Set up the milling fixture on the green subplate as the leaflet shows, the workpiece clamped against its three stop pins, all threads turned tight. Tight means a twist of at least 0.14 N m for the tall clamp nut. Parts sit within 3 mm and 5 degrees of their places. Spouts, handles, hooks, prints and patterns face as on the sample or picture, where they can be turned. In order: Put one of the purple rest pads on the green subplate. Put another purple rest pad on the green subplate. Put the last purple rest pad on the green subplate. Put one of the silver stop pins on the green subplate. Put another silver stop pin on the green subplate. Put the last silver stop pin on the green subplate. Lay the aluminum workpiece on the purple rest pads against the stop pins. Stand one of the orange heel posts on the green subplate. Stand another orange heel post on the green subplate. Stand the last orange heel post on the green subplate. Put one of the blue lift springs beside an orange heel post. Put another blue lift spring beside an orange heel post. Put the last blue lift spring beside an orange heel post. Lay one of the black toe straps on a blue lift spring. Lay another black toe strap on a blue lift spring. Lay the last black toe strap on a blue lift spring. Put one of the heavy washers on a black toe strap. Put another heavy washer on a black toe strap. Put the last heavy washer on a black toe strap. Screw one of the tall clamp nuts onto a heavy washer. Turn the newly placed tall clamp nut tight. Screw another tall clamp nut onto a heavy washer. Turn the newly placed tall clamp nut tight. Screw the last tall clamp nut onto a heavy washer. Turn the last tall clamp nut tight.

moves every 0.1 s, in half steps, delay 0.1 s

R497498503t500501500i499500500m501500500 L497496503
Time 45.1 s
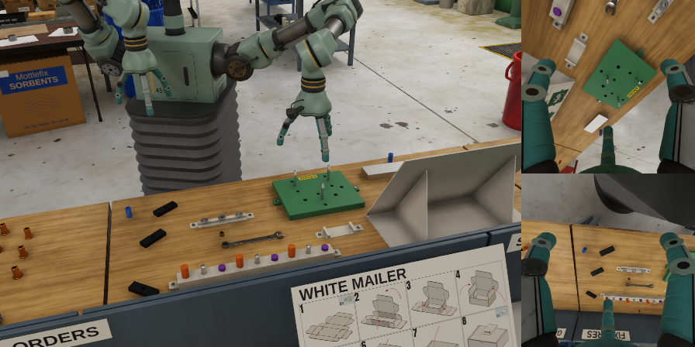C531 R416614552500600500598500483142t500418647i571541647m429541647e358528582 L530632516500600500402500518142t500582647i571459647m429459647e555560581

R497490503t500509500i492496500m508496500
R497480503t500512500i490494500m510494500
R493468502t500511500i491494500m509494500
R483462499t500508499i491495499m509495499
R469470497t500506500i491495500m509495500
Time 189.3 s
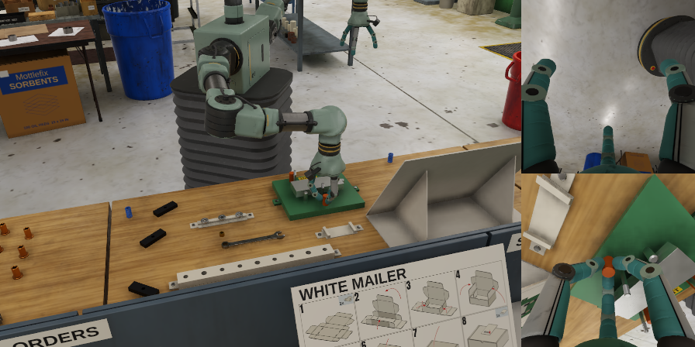C531 R543678521500600500466500594016t500485647i514508647m485508646e474609511 L599632734500600500465500406142t500582647i571459647m429459647e540559771

R499496502t500496500i503502500m497502500
R499484502t500492500i506504500m494503500
R499466502t500494500i505503500m497502501
R498446499e501472498
R500432503m499500500
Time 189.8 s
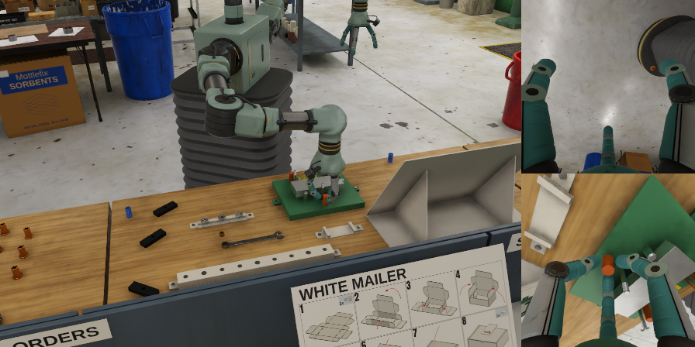C531 R543677521499600500466499594028t500478647i519511647m481511646e474608511 L599632734500600500465500406142t500582647i571459647m429459647e540559771

R507432511
R516444521
R530464533
R542484546
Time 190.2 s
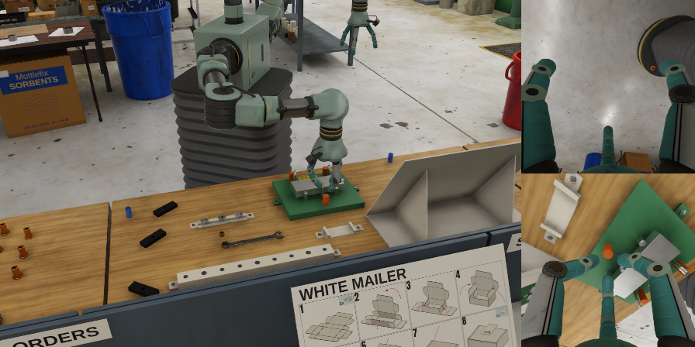C531 R544667522500600500466500594030t500477647i520512647m480511646e475603511 L599632734500600500465500406142t500582647i571459647m429459647e540559771

R558498565
R570504578
R581506590
R586508597
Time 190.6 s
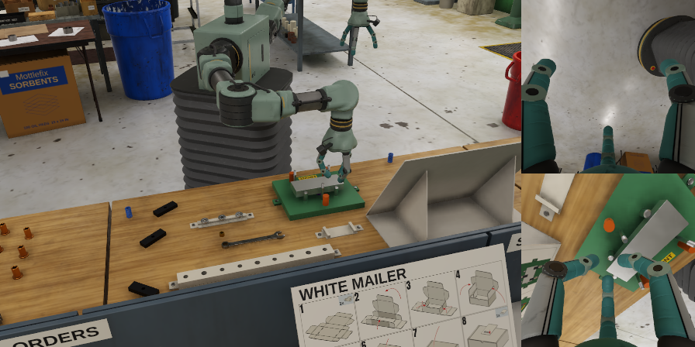C531 R553665532499600500466500594030t500477647i520512647m480511646e485602513 L599632734500600500465500406142t500582647i571459647m429459647e540559771

R589510599
R590508601
R589508599
R589508599
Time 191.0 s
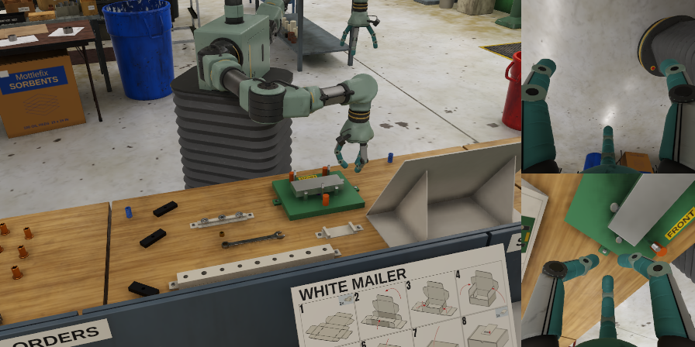C531 R568667548499600500466499594030t500477647i520512647m480511646e504604520 L599632734500600500465500406142t500582647i571459647m429459647e540559771

R589508599
R589508599
R589508599
R587508598
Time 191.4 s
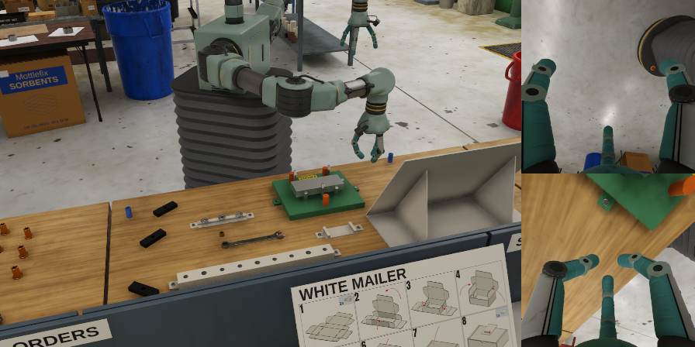C531 R584668565499600500466499594030t500477647i520512647m480511646e521606533 L599632735500600500465500406142t500582647i571459647m429459647e540559771

R586508594
R578506587
R564506573
R549506557
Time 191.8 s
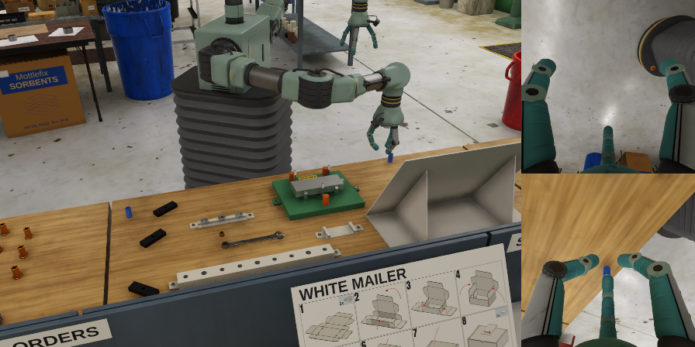C531 R599670581499600500466499594030t500477647i520512647m480511646e536607549 L599632735500600500465500406142t500582647i571459647m429459647e539559771

R533510538
R522518524
R511524512
R503526505
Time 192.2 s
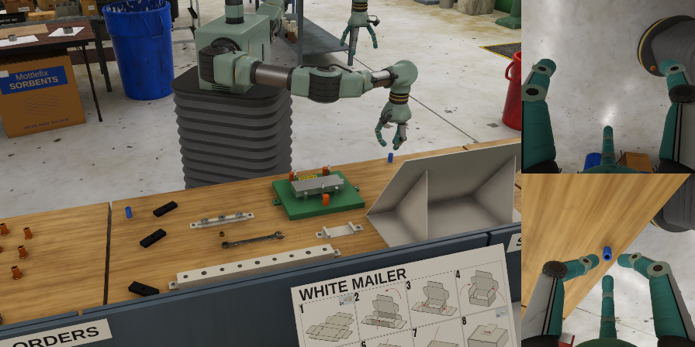C531 R606672589499600500466499594030t500477647i520512647m480511646e542608560 L599632735500600500465500406142t500582647i571459647m429459647e539559771

R499518502
hold
hold
hold
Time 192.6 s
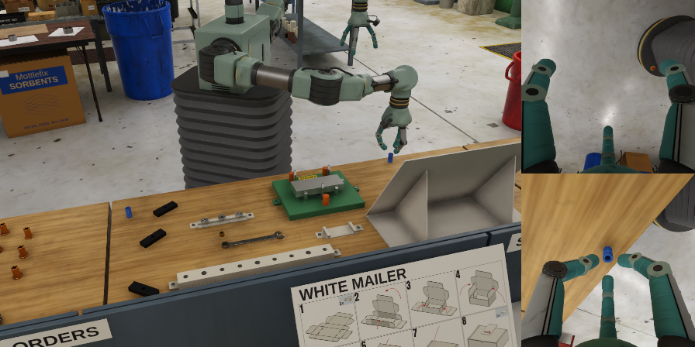C531 R607676591499600500466500594030t500477647i520512647m480511646e543611562 L599632735500600500465500406142t500582647i571459647m429459647e539559771

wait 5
R494504495
R492510494
R492516494
R493518496498500499500
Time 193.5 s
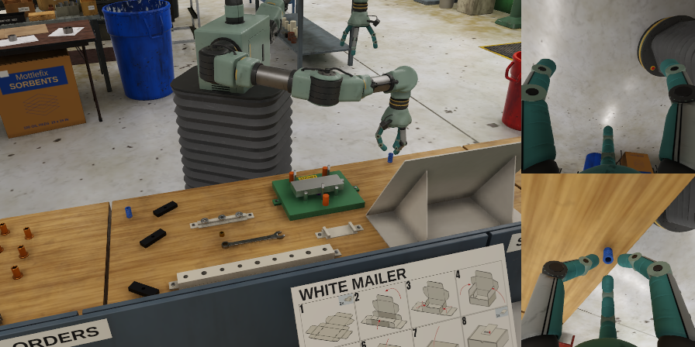C531 R607677590500600500466500594030t500477647i520512647m480511646e542611561 L599632735500600500465500406142t500582647i571459647m429459647e539559771

R496520499
R496524499
R497518500
hold
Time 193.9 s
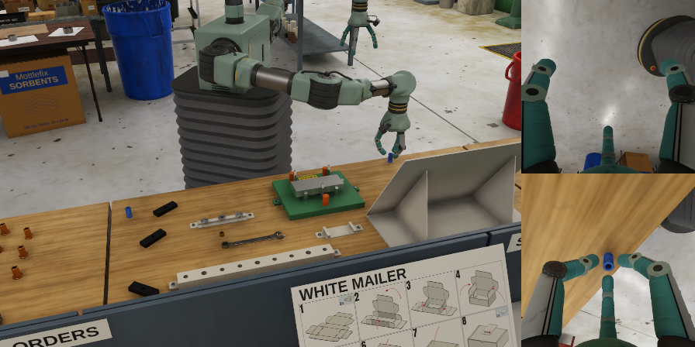C531 R607680590500600500466500594030t500477647i520512647m480511646e542613561 L599632735500600500465500406142t500582647i571459647m429459647e539559771

hold
hold
Rt500505500i496497500m503499501
Ri495497500m504498501
Rt500505500m504498500
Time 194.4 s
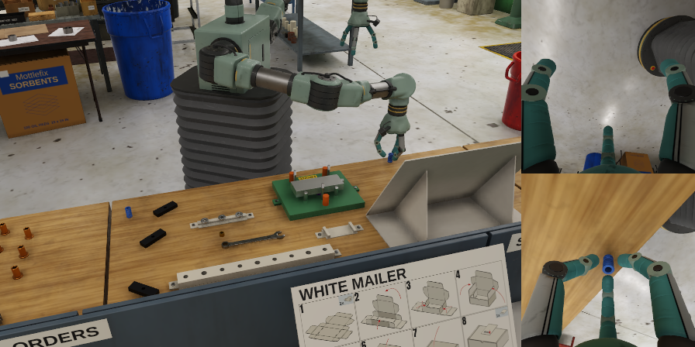C531 R607682590500600500466500594029t500478647i520512647m480511646e542614561 L599632735500600500465500406142t500582647i571459647m429459647e539559771

Rt500505500i495497500m505497500
Rt500505500i495497500m505497500
Rt500505500i495497500m505497500
Rt500505500i494497500m505497500
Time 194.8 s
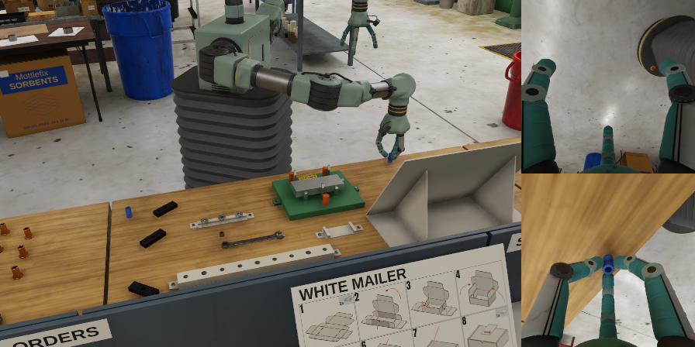C531 R607682590500600500466500594016t500485647i514508647m485508647e542614561 L599632735500600500465500406142t500582647i571459647m429459647e539559771

Rt500502499i497498498m503498498
R496498499t500505497i493496495m508496495
Rt500508495i489494493m512494493
Rt500509495i488494493m512493493
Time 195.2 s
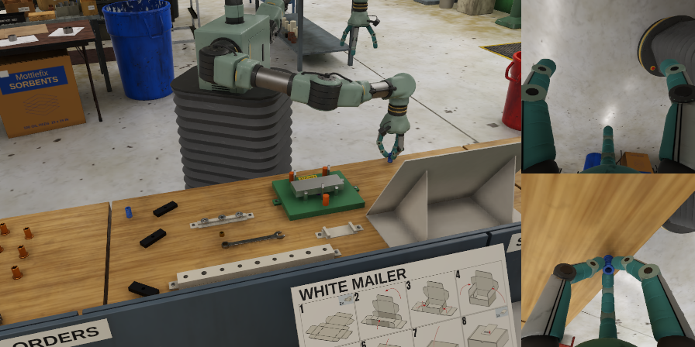C531 R607682590500600500466500594013t500486647i512507647m487507647e542614561 L599632735500600500465500406142t500582647i571459647m429459647e539559771

hold
hold
R496482499
R496468499
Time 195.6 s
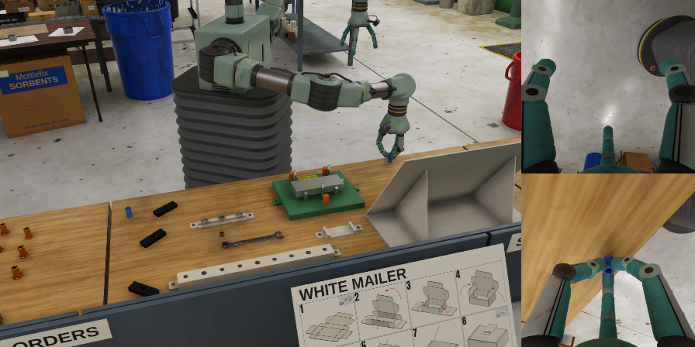C531 R607682590500600500466500594011t500487646i512507646m488507647e542614561 L599632735500600500465500406142t500582647i571459647m429459647e539559771

R491456495
R485456493
R472462484
R461468475
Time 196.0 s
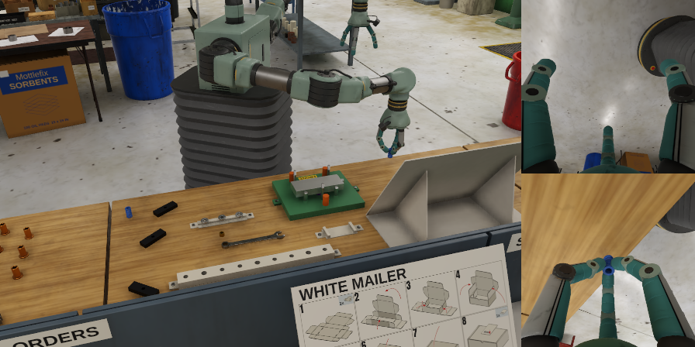C531 R606677589500600499466501594011t500487646i512507646m487507647e542611559 L599632735500600500465500406142t500582647i571459647m429459647e539559771

R440474462
R422474452
R403472441
R390468432
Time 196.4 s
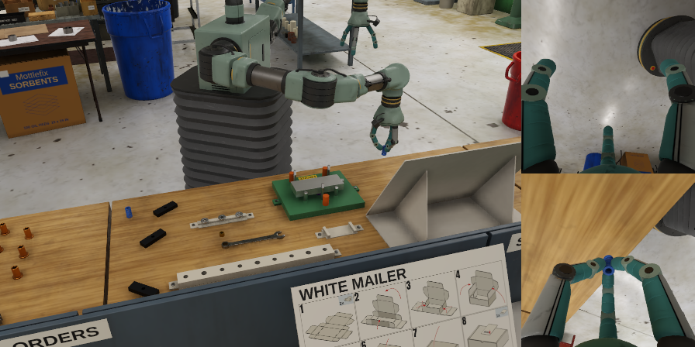C531 R599673585500600499466501594011t500487646i512507646m487507647e536608549 L599632735500600500465500406142t500582647i571459647m429459647e539559771

R383468427
R381466427
R381466427
R381466427
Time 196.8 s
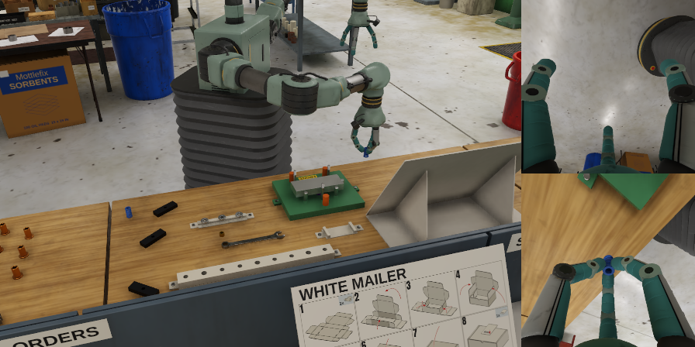C531 R579667572501600500466501594011t500487646i512507646m487507647e521605532 L599632734500600500465500406142t500582647i571459647m429459647e539559771

R385468428502502501500
R390470432
R405474442
R424480454
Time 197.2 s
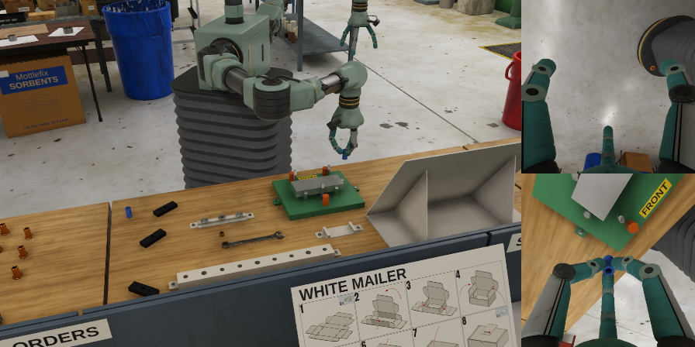C531 R560662560501600500467500594011t500487646i512507646m487507647e502602520 L599632735500600500465500406142t500582647i571459647m429459647e540559771

R448488469
R467496480
R482506490
R491514495
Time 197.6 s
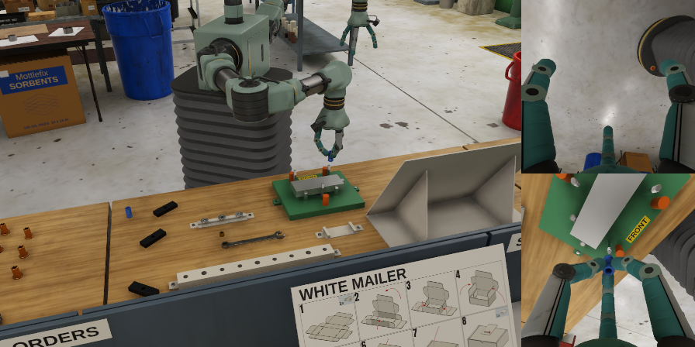C531 R550660554501600500467500594011t500487646i512507646m487507647e491601515 L599632734500600500465500406142t500582647i571459647m429459647e540559771

R494512498
hold
hold
hold
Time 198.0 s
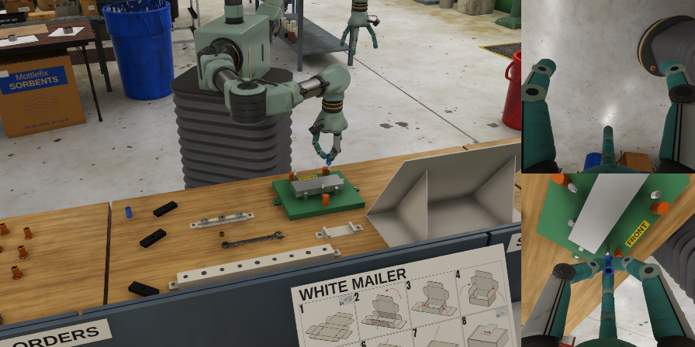C531 R549662553500600500467500594011t500487646i512507646m487507647e490602514 L599632734500600500465500406142t500582647i571459647m429459647e540559771

hold
hold
R500500500i488496494m512493493
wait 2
R499498502
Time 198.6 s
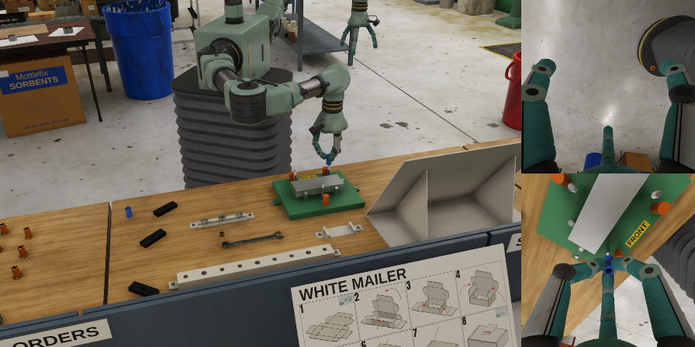C531 R549662553500600500467500594011t500487646i512507646m487507647e490602514 L599632734500600500465500406142t500582647i571459647m429459647e540559771

hold
hold
R497502500
R497506500
R497510500
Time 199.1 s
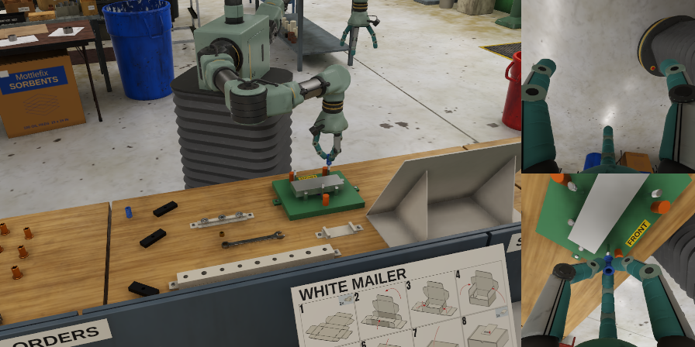C531 R549662554500600500467500594011t500487646i511507646m487507647e490602514 L599632734500600500465500406142t500582647i571459647m429459647e540559771

R497510500
hold
Rt500507497i489494494
hold
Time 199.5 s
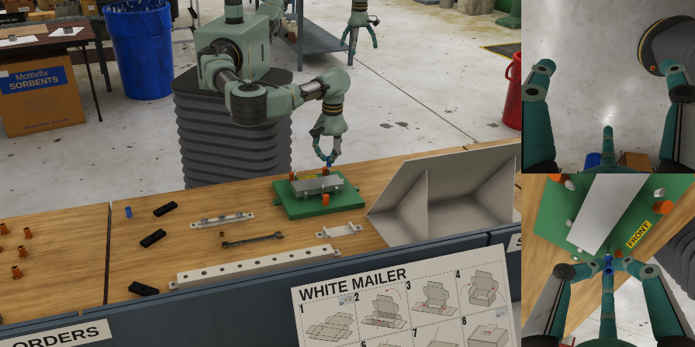C531 R549664554500600500467500594011t500487646i511507646m487507647e490603514 L599632734500600500465500406142t500582647i571459647m429459647e540559771

hold
R497506500
R498514499
R498520499
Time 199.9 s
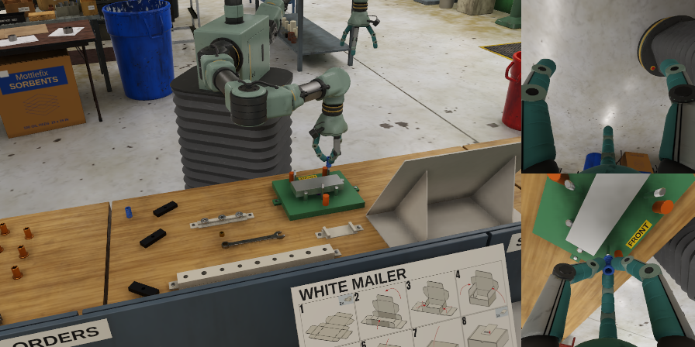C531 R549664554500600500467500594011t500487646i512507646m488507647e490603514 L599632734500600500465500406142t500582647i571459647m429459647e540559771

R498520499
R497524500
R497528500
R497532500
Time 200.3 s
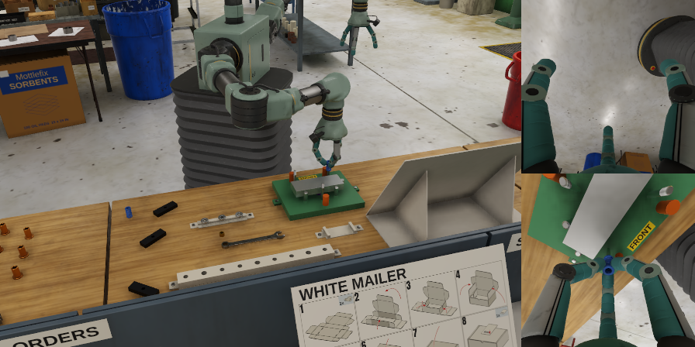C531 R549668554500600500467500594011t500487646i512507646m488507647e490605514 L599632734500600500465500406142t500582647i571459647m429459647e540559771

R497530500
R497520500
hold
hold
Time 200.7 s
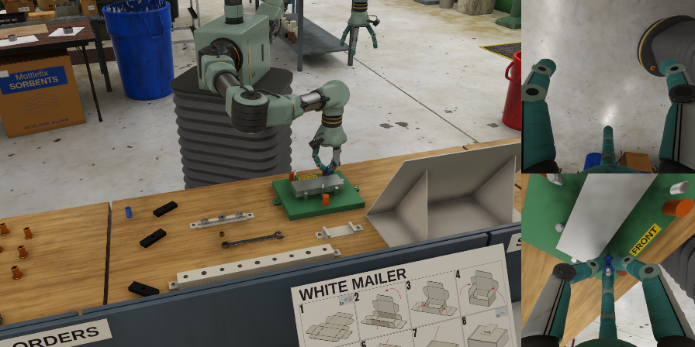C531 R549673554500600500467500594011t500487646i512507646m488507647e490608515 L599632734500600500465500406142t500582647i571459647m429459647e540559771

hold
Rt500506497i492496496m509495495
Rt500502499i497499499m503498499
Rt500499500i501500500m499500500
Rt500498500i502501500m498501500
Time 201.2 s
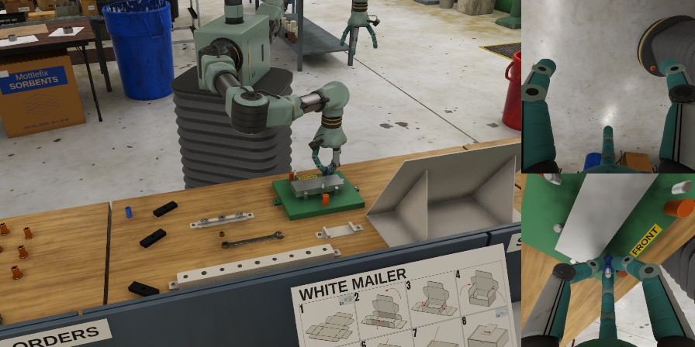C531 R549674554500600500467500594012t500487646i512507647m487507647e490608515 L599632734500600500465500406142t500582647i571459647m429459647e540559771

Rt500497500i503502500m497502500
Rt500496500i503502500m497502500
Rt500493500i506504500m495503500
Rt500493500
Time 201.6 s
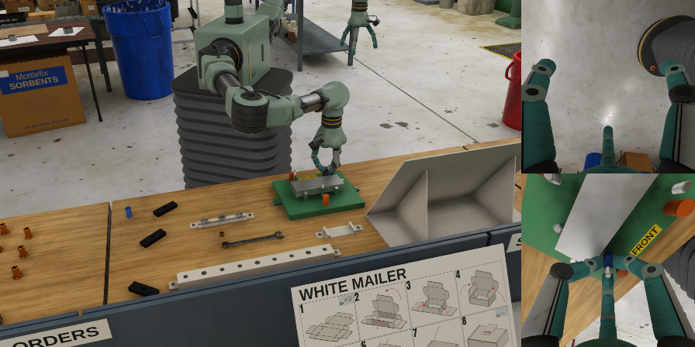C531 R549674554500600500467500594017t500484646i514508647m485508647e490608515 L599632734500600500465500406142t500582647i571459647m429459647e540559771

Rt500493501
Rt500494501
Rm499501500
hold
